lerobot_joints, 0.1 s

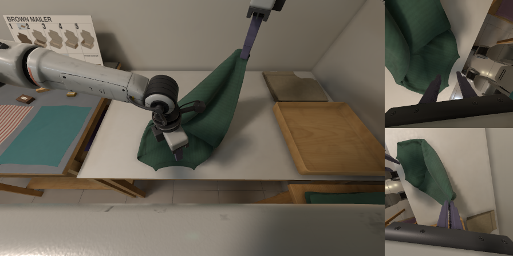R joints 102 23 -82 63 -89 102 -26, 590 -168 1121, 9 0 -100, 91 -40 9, 4. L joints 95 24 -108 116 -92 74 31, 352 61 904, -1 0 -100, -87 -49 1, 49. Torso joints 403. Base. Head 0 56. Camera 141 0 1359, 56 0 -83, 0 -100 0
{"right_j1.pos": 102.1, "right_j2.pos": 22.8, "right_j3.pos": -81.6, "right_j4.pos": 62.6, "right_j5.pos": -89.5, "right_j6.pos": 102.5, "right_j7.pos": -26.0, "right_grip.pos": 3, "left_j1.pos": 95.0, "left_j2.pos": 23.9, "left_j3.pos": -107.7, "left_j4.pos": 115.7, "left_j5.pos": -92.4, "left_j6.pos": 73.9, "left_j7.pos": 30.7, "left_grip.pos": 38, "t1.pos": 402.7, "forward.pos": 0.0, "left.pos": 0.0, "turn_left.pos": 0.0, "pan.pos": 0.1, "tilt.pos": 56.1}

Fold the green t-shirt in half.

{"right_j1.pos": 102.4, "right_j2.pos": 23.0, "right_j3.pos": -81.6, "right_j4.pos": 63.2, "right_j5.pos": -90.3, "right_j6.pos": 101.7, "right_j7.pos": -28.4, "right_grip.pos": 0, "left_j1.pos": 94.3, "left_j2.pos": 19.4, "left_j3.pos": -107.6, "left_j4.pos": 113.0, "left_j5.pos": -92.8, "left_j6.pos": 73.5, "left_j7.pos": 25.2, "left_grip.pos": 38, "t1.pos": 404.2, "forward.pos": 0.0, "left.pos": 0.0, "turn_left.pos": 0.0, "pan.pos": 0.2, "tilt.pos": 56.0}
